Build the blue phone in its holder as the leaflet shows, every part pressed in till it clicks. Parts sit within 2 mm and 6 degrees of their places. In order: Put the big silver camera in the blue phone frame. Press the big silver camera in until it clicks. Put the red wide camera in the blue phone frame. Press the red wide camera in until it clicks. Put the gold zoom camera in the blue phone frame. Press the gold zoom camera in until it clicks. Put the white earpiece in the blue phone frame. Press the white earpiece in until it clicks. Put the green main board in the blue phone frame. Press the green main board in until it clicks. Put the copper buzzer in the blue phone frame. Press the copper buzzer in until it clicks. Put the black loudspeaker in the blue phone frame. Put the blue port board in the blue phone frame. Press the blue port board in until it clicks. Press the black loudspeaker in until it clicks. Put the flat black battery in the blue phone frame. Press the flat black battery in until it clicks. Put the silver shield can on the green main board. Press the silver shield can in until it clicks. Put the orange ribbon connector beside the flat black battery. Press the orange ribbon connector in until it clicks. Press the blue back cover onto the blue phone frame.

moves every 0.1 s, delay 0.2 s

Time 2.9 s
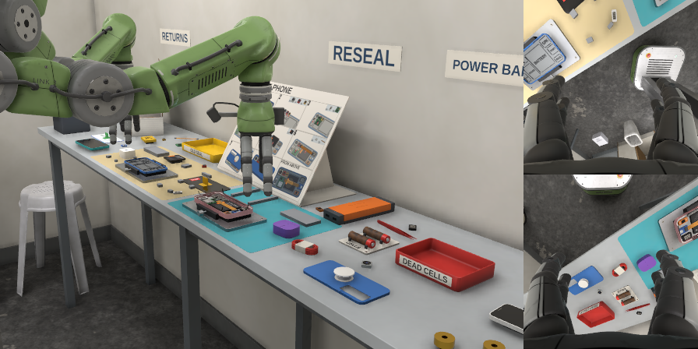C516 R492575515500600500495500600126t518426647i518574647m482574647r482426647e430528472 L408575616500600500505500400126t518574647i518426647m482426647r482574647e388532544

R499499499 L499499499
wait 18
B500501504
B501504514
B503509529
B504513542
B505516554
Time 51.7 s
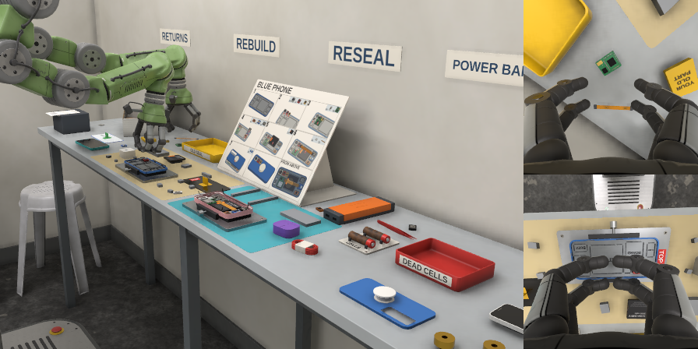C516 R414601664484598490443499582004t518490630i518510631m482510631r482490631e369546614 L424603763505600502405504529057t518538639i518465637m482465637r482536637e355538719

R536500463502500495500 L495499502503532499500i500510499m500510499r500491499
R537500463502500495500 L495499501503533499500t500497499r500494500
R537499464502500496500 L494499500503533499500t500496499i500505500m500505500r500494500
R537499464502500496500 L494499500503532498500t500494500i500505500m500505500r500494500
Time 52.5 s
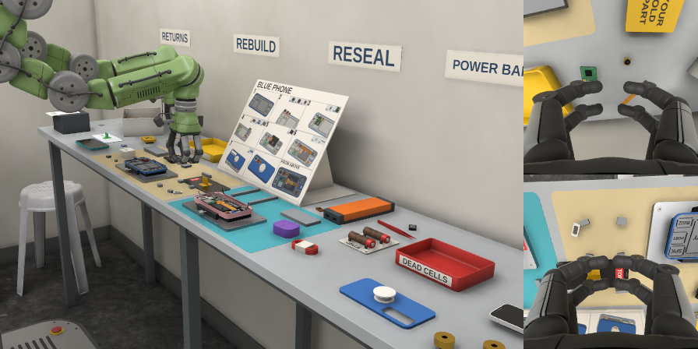C516 R445602632496600498443499582004t518490630i518510631m482510631r482490631e376547609 L420603764513599504468500595024t518522631i518483631m482483631r482517631e348545718

R514500480 L487513507t500497498i500505497m500505497r500495497
R507500489500500498500 L491508504500500500500t500498500i500499500m500499500r500500499
Re501497500 Li500499500m500499500r500501500e500501501
Li500498501m500498501
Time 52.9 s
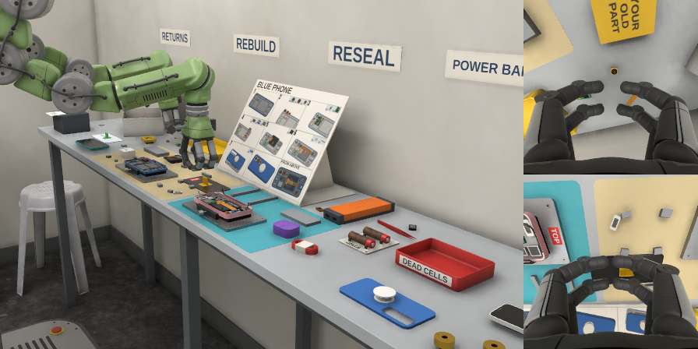C516 R454602621500600500443500582004t518490630i518510631m482510631r482490631e379548607 L415609767514599503479500598017t518518630i518485629m482485629r482514629e345548718

hold
hold
hold
hold
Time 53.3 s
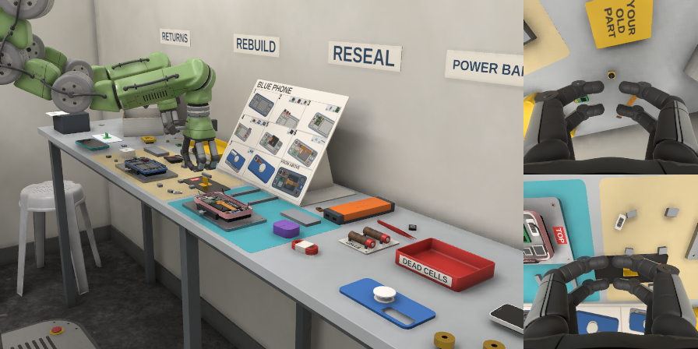C516 R454602621500600500443500582004t518490630i518510631m482510631r482490631e378547607 L415609767514599503478500598018t518517631i518483630m482483630r482516630e345548718

hold
R498499500
hold
R499499500
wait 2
L499509500
L499517500500501500500
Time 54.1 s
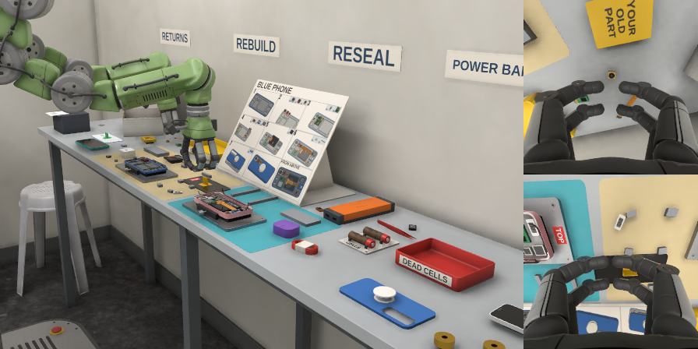C516 R454602621500600500443500582004t518490630i518510631m482510631r482490631e378547607 L415609767514599503478500598018t518517631i518483630m482483630r482516630e345548718

L499517500
L499512500
L499506500
hold
